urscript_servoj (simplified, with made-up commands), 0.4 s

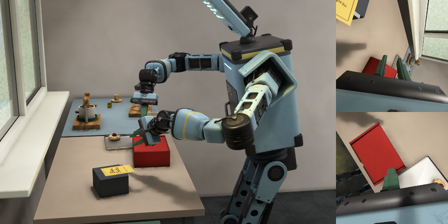R joints 97 33 -93 98 -89 61 -12, 493 -62 160, 12 41 -91, 96 -26 1, 0. L joints 61 60 -64 113 53 -33 -85, 525 204 148, 65 -53 -55, 27 -52 81, 28. Torso joints 504. Base. Camera 453 1843 703, -4 -97 -26, -100 4 0
right: servoj([1.6974, 0.5837, -1.6248, 1.7050, -1.5559, 1.0567, -0.2027])
right: rq_move(255)
left: servoj([1.0580, 1.0485, -1.1205, 1.9802, 0.9275, -0.5807, -1.4759])
left: rq_move(190)
set_torso([0.504])
set_base([0.000, 0.000, 0.0000])

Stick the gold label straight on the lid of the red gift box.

left: servoj([0.6302, 1.1331, -0.7999, 2.0764, 0.3603, -0.4244, -0.9807])
